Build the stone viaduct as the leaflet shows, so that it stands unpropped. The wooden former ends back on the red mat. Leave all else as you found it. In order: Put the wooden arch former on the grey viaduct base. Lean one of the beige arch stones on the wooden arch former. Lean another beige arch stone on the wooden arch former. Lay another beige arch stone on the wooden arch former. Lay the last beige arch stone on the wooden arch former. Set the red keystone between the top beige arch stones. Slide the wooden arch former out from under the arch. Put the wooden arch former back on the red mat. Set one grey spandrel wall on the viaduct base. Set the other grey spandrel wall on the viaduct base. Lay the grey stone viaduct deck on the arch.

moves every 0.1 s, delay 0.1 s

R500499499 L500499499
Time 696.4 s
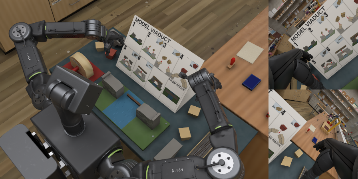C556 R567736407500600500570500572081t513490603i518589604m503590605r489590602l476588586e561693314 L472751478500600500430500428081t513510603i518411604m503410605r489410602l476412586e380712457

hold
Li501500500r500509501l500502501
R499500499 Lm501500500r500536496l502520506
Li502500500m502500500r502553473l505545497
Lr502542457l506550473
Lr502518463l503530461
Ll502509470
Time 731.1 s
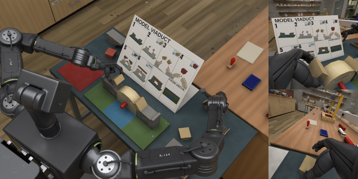C556 R588785429476590537583500556073t513496604i520581605m505582605r491534556l482533550e554722333 L476766443545578457432500427045t513491605i520434605m505434605r492465547l482465542e366718454

L499503497499501499500
hold
hold
hold
L500502499
L501505499500501500500
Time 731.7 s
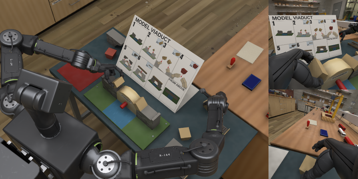C556 R588785429476590537583500556073t513496604i520581605m505582605r491534556l482533550e554722333 L476767442545578456431500428045t513491605i520434605m505434605r492465547l482465542e366719454

L502508499499501500500
L503510499
L503510498
L502510497
L501508498
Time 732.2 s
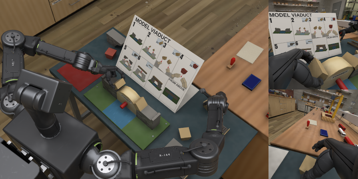C556 R588785429476590537583500556073t513496604i520581605m505582605r491534556l482533550e554722333 L477771442545577455430499428045t513491605i520434605m505434605r492465547l482465542e368721454

L500506498
hold
hold
hold
R499509498t500503500i500498500m500497500 L499500499t501484498i499508499m500508498r500499500
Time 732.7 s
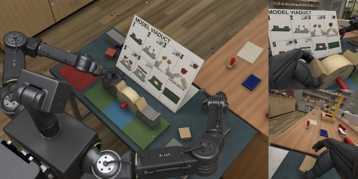C556 R588785429476590537583500556073t513496604i520581605m505582605r491534556l482533550e554722333 L478773442545577455430499428045t513491605i520434605m505434605r492465547l482465542e369723455

R499518497499500500500t500505500i500495500m500495500 Lt500495500i500503500m500503500
R499524497t500505500m500495500e499507508 Lt500501500i500499500m500499500r500501500
R500522498t500504500i500499500m500498500 Lt500501500i500499500m500499500r500501500
R500515498t500510500i500496500m500495499r500500498l501500499 Lt500501500i500498500m500498500
Rt500501500i500499500m500499500r500499500l501500500 Lt500502500i500497500m500498500
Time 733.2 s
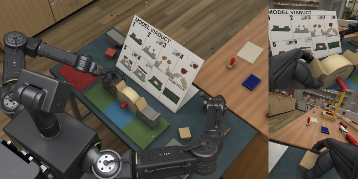C556 R588792429476590536583500556062t513503605i520577605m505577605r491534556l482533550e554725335 L478773441545577455430499428049t513493605i520432605m505432606r492465547l482465542e369723455

Lt500505500i500494500m500494500r500500501l500500501
Rr500500501l500500501 Lt500508500i500490500m500490500r500501503l500501503
Rt500498500m500501500 Lt500505500r499499504
Li500496500r500501505l501501504
Rt500505500i500496500m500495500 L499492500
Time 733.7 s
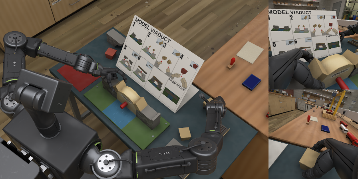C556 R588794428476590536583500556060t513503605i520576605m505576605r491534556l482533550e554725335 L478773441545577455430499428066t513500605i520422606m505422606r492465550l482466545e369723455

Rt500505500 L499479500r500501503l500500503
Ri500496500m500495500 L493471502502504501500
Rt500504500i500495500m500495500 L483472505504511502500r500500502
Rt500504500m500495500 L468478511506518503500l500500501
Rt500504500i500495500m500495500 L454483517508523503500l501501501
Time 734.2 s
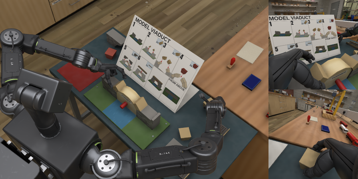C556 R588794428476590536583500556048t513508605i520570605m505569605r491534556l482533550e554725335 L474765443540579454425499433066t513500605i520421606m505421606r492466555l482466549e364715452

Rt500501500i500499500m500499500 L443487521508525502500
Rt500509499i500497499m500497499r500500499l500500499 L436490522508526502500
Rt501517498i499494499m500493498r500500497l500500498 L434493522508527502500
Rt501521497i499491499m500490498l501500498 L433495522508527502500
Rr500500497l501501498 L434497522508527503500
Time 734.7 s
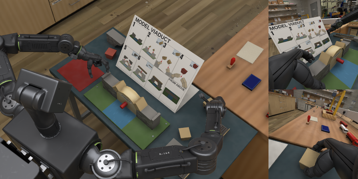C556 R588794428476590536583500556046t513510604i520568605m505568605r491534554l482533549e554725335 L449761452521586454407503463066t513500605i520421606m505421606r492466555l482467550e345720443

Rt501520497i499489499m500488498l501501498 L434500521508527503500e480505485
Rr500500498l500500498 L441503519508526503500
Rr500500498l500500498 L451507515508525503500
L466508510506520503500
Rt501521496m499489497r500500498l500500498 L481506506
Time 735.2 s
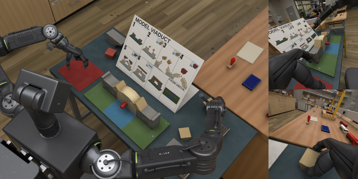C556 R588794428476590536583500556045t513510605i520567605m506567605r492534551l482533545e554725335 L424762459502592461400502500066t513500605i520421606m505421606r492466555l482467550e338722438

R499496500
R499490500501501500500
R499483500i500490499r500501498l500501499 L498500499
R499478499
R499480499
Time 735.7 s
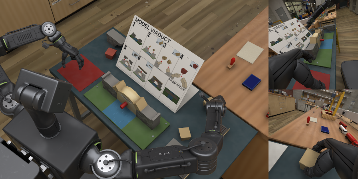C556 R588790429476590537583500555045t513510604i520567605m505567605r492534548l482534544e554723334 L421763461497593462400500507066t513500605i520421606m505421606r492466555l482467550e338722438

R499486499
R499494499
hold
hold
hold
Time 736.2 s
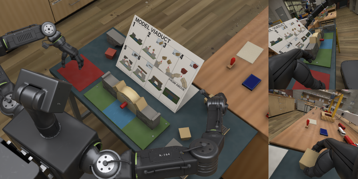C556 R588786429476590537583500555045t513510604i520567605m505567605r492535548l482534543e554722333 L421763461497593462400500507066t513500605i520421606m505421606r492466555l482467550e338722438

hold
hold
R500499499
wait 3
R496487497
R491475494
R481462489e500482479
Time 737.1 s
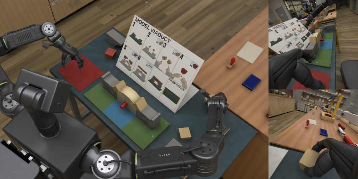C556 R587783428476590537583500555045t513510604i520567605m505567605r492535548l482534543e554721331 L421763461497593462400500507066t513500605i520421606m505421606r492466555l482467550e338722438

R471456483e499481470
R461455480e498484466
R454457478e497489465
R449461479e496491468
R445465480e496494474
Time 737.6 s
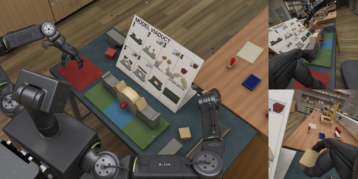C556 R572765420477590537584499555045t513510604i520567605m505567605r492534548l482534543e553715316 L421763461497593462400500507066t513500605i520421606m505421606r492466555l482467550e338722439

R441470483498499500500e496493481
R438473486497498499500e497492490
R436477491496497498500e498488501
R434480495494496496500e499483512
R432485499493495495500e499478523
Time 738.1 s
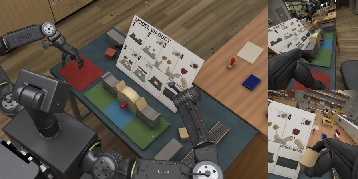C556 R546754415479592533582499557045t513510604i520567605m505567605r492535548l482534543e552711312 L421763461497593462400500507066t513500605i520421606m505421606r492466555l482467550e339722439

R432488503492495495500e497473535
R432493508492494494500e494469547
R432496513491494494500e489465558
R433501517490494493500e480458567
R434504521490494493500e468453572
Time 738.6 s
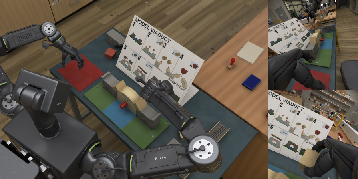C556 R518752418485597520578498563045t513510604i520567605m505567605r492535548l482534543e549697332 L421763461497593462400500507066t513500605i520421606m505421606r492466555l482467550e339722439

R436508524490494493500e457453574
R439511527490494493500e447457573
R444514528491494493500t502521497i499490499r500501499l500501499e445471569
R449516528492494493500e448485563
R458516523493495494500e455494550
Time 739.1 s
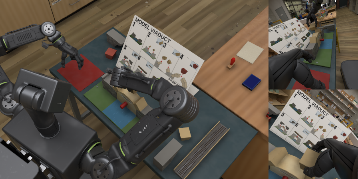C556 R493757429496600505572499569045t513510605i520567605m505567605r492535547l482535542e528681362 L421764461497593462400500507066t513500605i520421606m505421606r492466555l482467550e339722439

R468514517494496495500e464499538
R481509509e478501522
Re490501511
R498501500500499500500
hold
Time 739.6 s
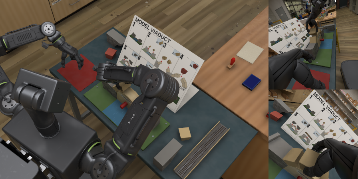C556 R484761434500600500570500572045t513510605i520567605m505567605r492535547l481535542e518681372 L421763461497593462400500507066t513500605i520421606m505421606r492466555l482467550e339722439

hold
L500499499
hold
hold
R502499498
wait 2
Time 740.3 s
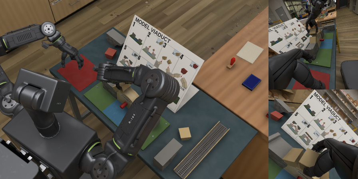C556 R485761434500600500569500572045t513510605i520567605m505567605r492535547l481535542e518681372 L421763461497593462400500507066t513500605i520421606m505421606r492466555l482467550e338722439

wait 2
R500502500499501501500
R500506501
R499510502499501501500
R499511502
R498510501
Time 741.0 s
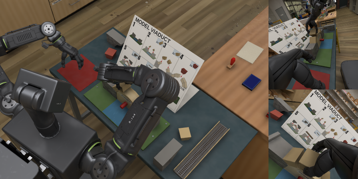C556 R484763435499600498570502571045t513510605i520567605m505567605r492535547l481535542e518683374 L421763461497593462400500507066t513500605i520421606m505421606r492466555l482467550e339722439

R499508500
hold
R500502499t500521497r500501500
hold
hold
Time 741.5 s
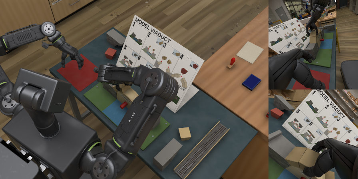C556 R484766435499600498570502571045t513510605i520567605m505567605r492536547l481535542e518684375 L421763461497593462400500507066t513500605i520421606m505421606r492466555l482467550e338722439

Rt500516497i499493499m500492498
Rt500506500i500498500m500497500
Rt500499500i500501500m500501500
Ri500501500m500501500
Rt501499500i500502500m500502500
Rt500498500i500503500m500502500
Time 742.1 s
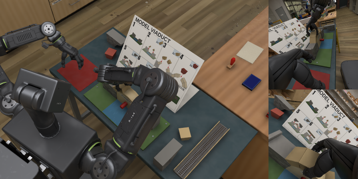C556 R484766435499600498570502571049t513507605i520569605m505569605r492536547l481535542e518684375 L421763461497593462400500507066t513500605i520421606m505421606r492466555l482467550e339722439

Rt500495500i500505500m500506500r500499501l500499501
Rt500491500i500510500m500510500r500500503l501498502
Rt500491500i500510500m500510500r500499503l500499503
Rr500499506l501498504
Rl500499505
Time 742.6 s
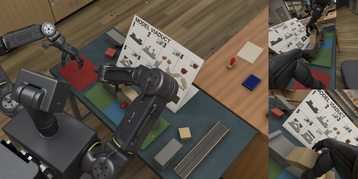C556 R484766435499600498570502571071t513497605i520581605m505580605r492535551l482533546e518684375 L421763461497593462400500507066t513500605i520421606m505421606r492466555l482467550e339722439

Rr500499504
R500497499
R500487498l500500501
R502476497500499500500r500500501
R510471491499494498500
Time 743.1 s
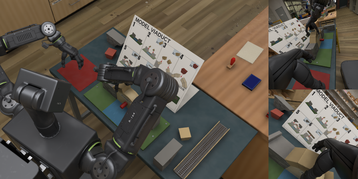C556 R484763435499600498570502572072t513496605i520581605m505581605r492534555l482533549e518683373 L421763461497593462400500507066t513500605i520421606m505421606r492466555l482467550e339722439

R520473484498489495500e514485471
R534483476498484492500e523489462
R545494470497482491500e531495456
R551503466497481491500e536503452
R554510465497481491500e539511450
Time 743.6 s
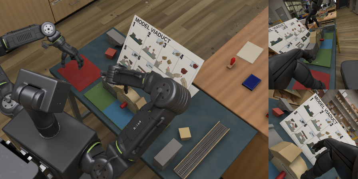C556 R496756427508600497555498583072t513496605i520582605m505581605r492534555l482533550e526679362 L421763461497593462400500507066t513500605i520421606m505421606r492466555l482467550e339722439

R553514464497482491500e544527447
R552517464497483491500e548543443
R552519465497483491500e546556439
R552521465498483491500e539562434
R552523465498483491500e529566430
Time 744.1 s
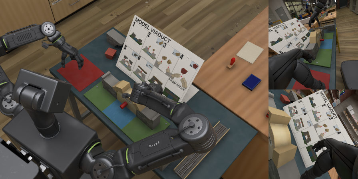C556 R519763413522598497530496595072t513496605i520582605m505581605r492534555l482533550e545691338 L421763461497593462400500507066t513500605i520421606m505421606r492466555l482467550e338722439

R551524464498484491500e517563429
R550526464497484491500e506556431
R549527464497483491500e496547435
R546530465497483491500e490538442
R542532466498483491500e487531449
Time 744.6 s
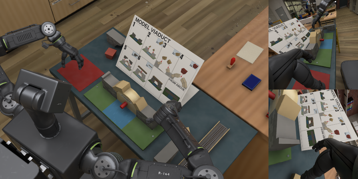C556 R544775398535594502503497600072t513496605i520582605m505581605r492534555l482533550e552720304 L421763461497593462400500507066t513500605i520421606m505421606r492466555l482467550e338722439

R532532471498484491500e488523461
R521529476498486492500
R511519485
R505509492
hold
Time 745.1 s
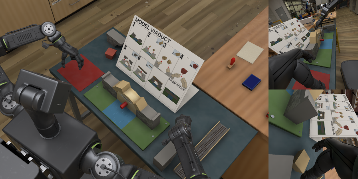C556 R553785389543590506485500599072t513496605i520582605m505581605r492534555l482533550e548726292 L421763461497593462400500507066t513500605i520421606m505421606r492466555l482467550e339722439

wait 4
R499499500
R498499501
hold
hold
hold
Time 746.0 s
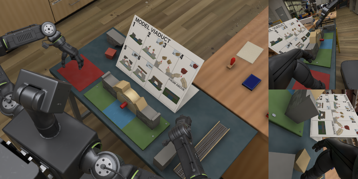C556 R553785390543590506485500599072t513496605i520582605m505581605r492534555l482533550e548726292 L421763461497593462400500507066t513500605i520421606m505421606r492466555l482467550e339722439

R500500499
hold
R500501499t500502500i500498500m500497500
R500508499500499500500t500504500i500495500m500495500
R500517498t500504500
R500522498t500504500
R499522498t500504500i500498500m500498500
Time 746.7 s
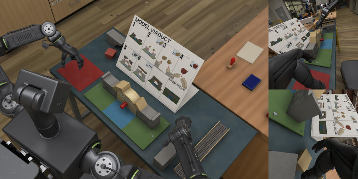C556 R553789389543590507485500599064t513501605i520577605m505577605r492534555l482533550e548727293 L421763461497593462400500507066t513500605i520421606m505421606r492466555l482467550e339722439

R499515499500500499500t500501500i500499500m500499500
Rt500503500i500498500m500498500
Rt500499500i501500500m500501500
Rt500499500i500501500m500501500
Rt500499500i500501500
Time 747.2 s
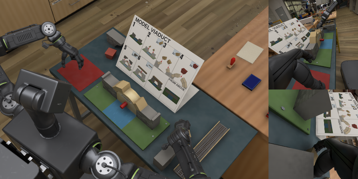C556 R553794389544590507485500599061t513503605i520576605m505576605r492534555l482533550e549727295 L421763461497593462400500507066t513500605i520421606m505421606r492466555l482467550e339722439

hold
Rt500504500i500495500m500495500
hold
Ri500495500m500495500
Rt500503500i500495500m500495500
Rt500503500i500495500m500495500
Rt500504500i500495500m500495500
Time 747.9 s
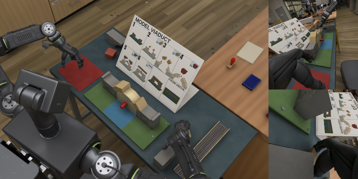C556 R553794389544590507485500599049t513507605i520569605m505569605r492534555l482533550e549727295 L421763461497593462400500507066t513500605i520421606m505421606r492466555l482467550e339722439

Rt500499500i500499500m500499500
Rt500507500i500497500m500497499r500500499
Rt500515498i499494499m500494498r500500497l501501498
Rt501521497i499491499m500491498
R500496499r500500498
R500489499500501501500t501521497i499488499m500489498r500500498l500500498
R500482499t501520497r500500498
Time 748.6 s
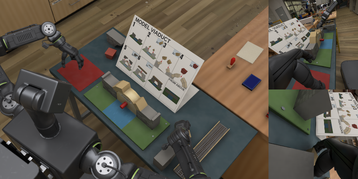C556 R553793389544590507485500599045t513509605i520567605m505567605r492534552l482533548e549727294 L421763461497593462400500507066t513500605i520421606m505421606r492466555l482467550e339722439

R499478499r500500498l500500498
R499480499
R499487500t501521497r499500498l500501498
hold
hold
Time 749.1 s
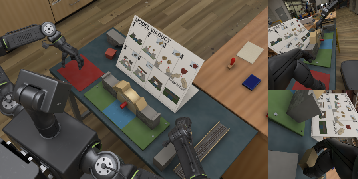C556 R553786389543590506485500599045t513509605i520566606m505566605r492534549l482534545e548727292 L421763461497593462400500507066t513500605i520421606m505421606r492466555l482467550e339722439

Rr500501498l500501498
hold
R500497499501501500500
R499485500501505502500
R497472503502510505500
R491460509503517509500r500501500
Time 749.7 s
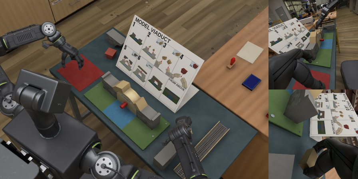C556 R553784390542591506489499599045t513509605i520566606m505566605r492535547l482535543e548726292 L421763461497593462400500507066t513500605i520421606m505421606r492466555l482467550e339722439

R482454515504524512500
R472454522505529514500
R464458527505532516500
R456464531506533517500
R450469533506533517500
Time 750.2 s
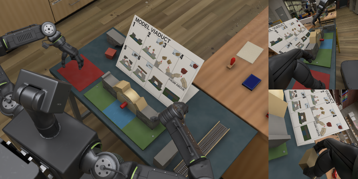C556 R541765399521598498532495595045t513509605i520566606m505566605r492536547l482535542e552718307 L421763461497593462400500507066t513500605i520421606m505421606r492466555l482467550e339722439

R446475534505532516500e502458573
R443480535505529515500e491448576
R442484535504524512500e479441576
R441489535503518509500e468440573
R441495533502511505500e459444569
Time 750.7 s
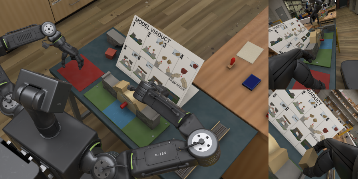C556 R516757414501600500566500575045t513509605i520566606m505566605r492536547l482535542e548697338 L421763461497593462400500507066t513500605i520421606m505421606r492466555l482467550e339722439

R444501529e453450562
R455508521e457464549
R468513511e470480535
R483511504e484493520
R493507500
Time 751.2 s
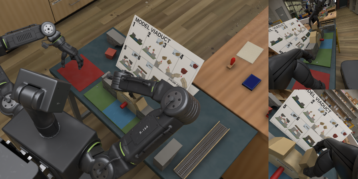C556 R498759422499600500570501572045t513509605i520566606m505566605r492536547l482535542e533683356 L421763461497593462400500507066t513500605i520421606m505421606r492466555l482467550e339722439

hold
hold
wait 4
R501499498
R501499497
hold
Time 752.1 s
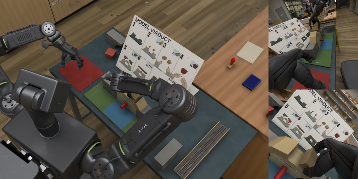C556 R497761422499600501570501572045t513509605i520566606m505566605r492536547l482535542e532683358 L421763461497593462400500507066t513500605i520421606m505421606r492466555l482467550e338722439

R501499498
hold
hold
R500503499
R501507498
R501511498
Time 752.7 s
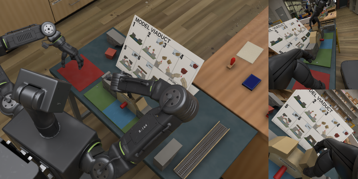C556 R498761422499600501570501572045t513509605i520566606m505566605r492536547l482535542e532683359 L421763461497593462400500507066t513500605i520421606m505421606r492466555l482467550e338722439

R502512497
R502511497
R501508497
R501504498
hold
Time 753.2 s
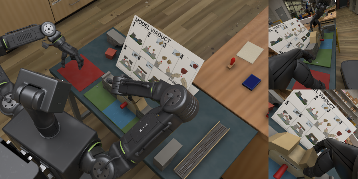C556 R498766422499600500570501572045t513509605i520566606m505566605r492536547l482535542e533686360 L421763461497593462400500507066t513500605i520421606m505421606r492466555l482467550e338722439

Ri500489498
hold
hold
R500500499t500511499i499495499m499495499
Rt500501500i499500500m499500500
